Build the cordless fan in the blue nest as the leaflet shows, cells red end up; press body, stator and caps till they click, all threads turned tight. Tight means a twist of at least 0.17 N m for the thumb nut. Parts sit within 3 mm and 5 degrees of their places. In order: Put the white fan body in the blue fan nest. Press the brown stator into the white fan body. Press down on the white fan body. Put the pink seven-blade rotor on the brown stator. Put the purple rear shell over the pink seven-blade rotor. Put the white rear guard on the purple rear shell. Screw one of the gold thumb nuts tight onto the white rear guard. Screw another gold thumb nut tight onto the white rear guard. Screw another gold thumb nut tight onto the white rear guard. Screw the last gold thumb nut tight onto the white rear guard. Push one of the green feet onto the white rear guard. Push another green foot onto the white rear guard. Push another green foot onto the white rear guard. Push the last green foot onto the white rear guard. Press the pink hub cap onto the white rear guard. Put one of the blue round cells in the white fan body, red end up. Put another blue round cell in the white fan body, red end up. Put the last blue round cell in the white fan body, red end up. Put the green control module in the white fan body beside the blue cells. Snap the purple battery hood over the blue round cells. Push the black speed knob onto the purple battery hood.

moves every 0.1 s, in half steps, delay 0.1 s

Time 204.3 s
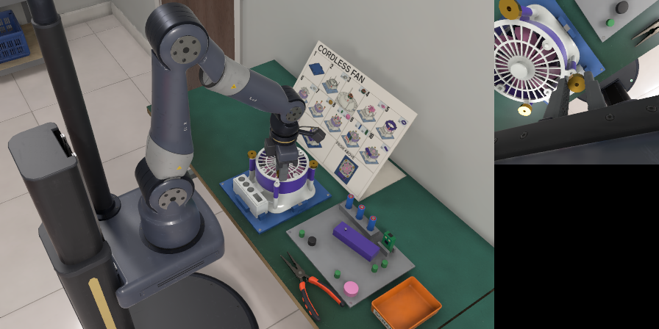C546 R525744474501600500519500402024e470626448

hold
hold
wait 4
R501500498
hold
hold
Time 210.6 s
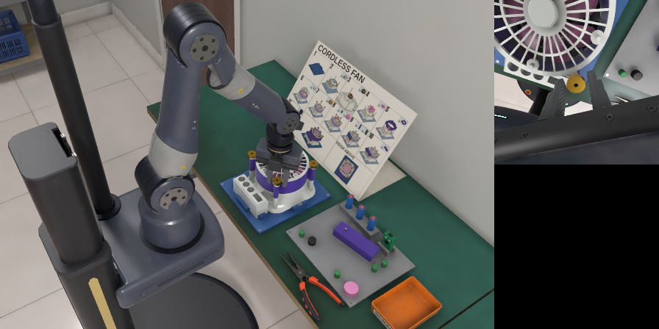C546 R525754475501600500600499490031e478628453

R498500499500382500500
R500500500500384500500
R501498498500384500500
R500498500500382500500
R498500499500382500500
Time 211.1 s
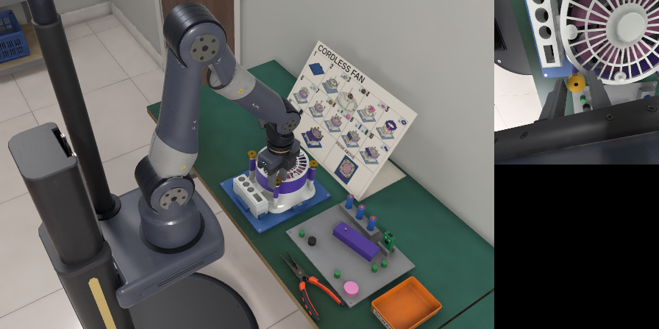C546 R525754475501600500553499585031e478628453

R500500500500382500500
R501500498500382500500
R501500498500384500500
R498500499500382500500
R498500499500382500500
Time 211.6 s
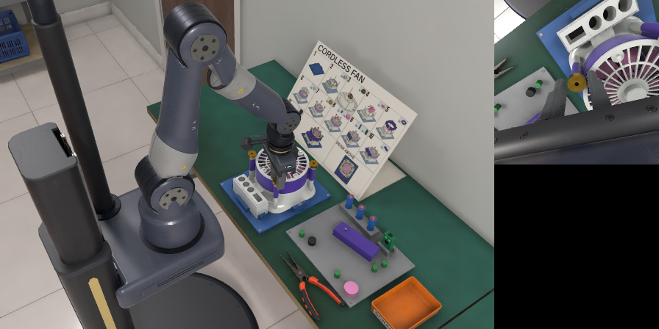C546 R525755475501600500448500585031e478629453

R500500500500384500500
R501500498500384500500
R501498498500384500500
R498498499500382500500
R498500499501384498500
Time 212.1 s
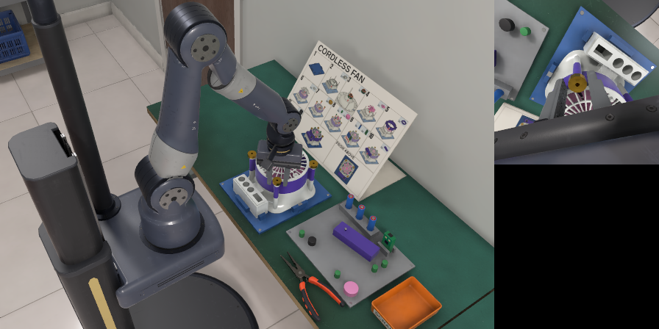C546 R525754475500600500400500491031e478629453

R500500500501384498500
R501500498500382500500
R501500498500382500500
R500500500500382500500
R498498499500382500500
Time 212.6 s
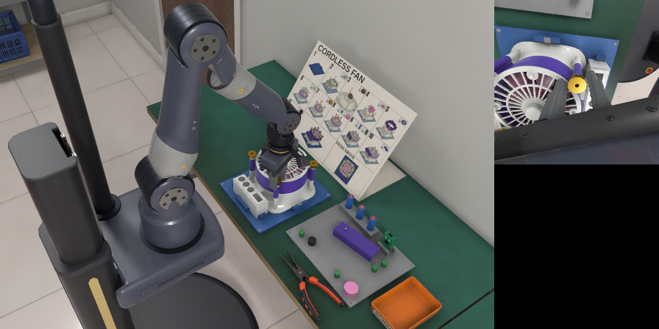C546 R525755475501600500463500407031e478629453

R498498499500386500469
R501500498500422500500
hold
R501500498501494498500
R501500498501504498500
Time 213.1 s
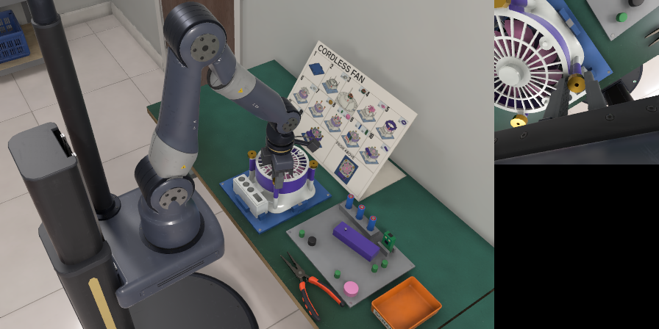C546 R524754475501600500520500402024e478628453

R501500498500542500500
R501500498500588500500
R501500498500610500500
R500500500500616500500
R500500500500616500500
